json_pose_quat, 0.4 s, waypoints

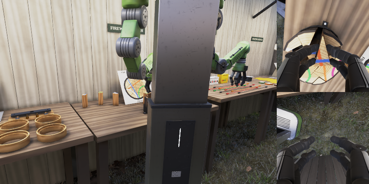R 275 -567 249, 0 0 -100, 36 -93 0, 33, tips 19 -25 147, 18 25 146, -18 25 147, -18 -25 146. L 388 36 157, 2 -1 -100, 72 69 1, 11, tips 19 13 146, 18 -14 146, -18 -23 146, -18 23 146. Base. Camera -880 268 484, 96 -10 -25, -10 -100 2
{"right": {"position": [0.275, -0.567, 0.249], "rotation": [0.001, -0.983, -0.185, 0.001], "gripper": 0.033, "thumb": [0.019, -0.025, 0.147], "index": [0.018, 0.025, 0.146], "middle": [-0.018, 0.025, 0.147], "ring": [-0.018, -0.025, 0.146]}, "left": {"position": [0.388, 0.036, 0.157], "rotation": [0.012, 0.394, 0.919, -0.001], "gripper": 0.011, "thumb": [0.019, 0.013, 0.146], "index": [0.018, -0.014, 0.146], "middle": [-0.018, -0.023, 0.146], "ring": [-0.018, 0.023, 0.146]}, "base": [0.000, 0.000, 0.000]}

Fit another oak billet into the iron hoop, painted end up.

{"right": {"gripper": 0.034, "thumb": [0.019, -0.024, 0.146]}, "left": {"position": [0.389, 0.035, 0.136], "rotation": [0.011, 0.402, 0.916, -0.003], "gripper": 0.000, "thumb": [0.018, 0.000, 0.140], "index": [0.018, 0.004, 0.138], "middle": [-0.018, -0.003, 0.139], "ring": [-0.018, 0.002, 0.138]}, "base": [0.000, 0.000, -0.001]}
